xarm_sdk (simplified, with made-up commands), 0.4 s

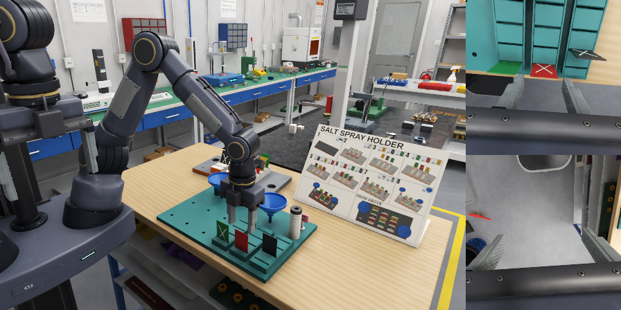R 376 -30 381, 0 0 -100, 0 100 0, 110. L 450 355 119, 0 0 -100, 100 2 0, 55. Base. Camera 869 -176 601, -60 70 -39, 76 65 0
right.set_servo_cartesian([375.9, -30.0, 381.2, -179.9, -0.1, 180.0])
right.set_gripper_position(850)
left.set_servo_cartesian([449.9, 355.0, 118.8, -179.8, -0.2, 90.9])
left.set_gripper_position(425)
base.move(0.0, 0.0, 0.0)

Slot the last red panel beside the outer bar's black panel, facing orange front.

right.set_servo_cartesian([375.8, -29.8, 381.3, -180.0, 0.0, 180.0])
left.set_servo_cartesian([450.1, 354.9, 87.3, -179.8, -0.2, 91.0])
base.move(0.0, 0.1, 0.0)
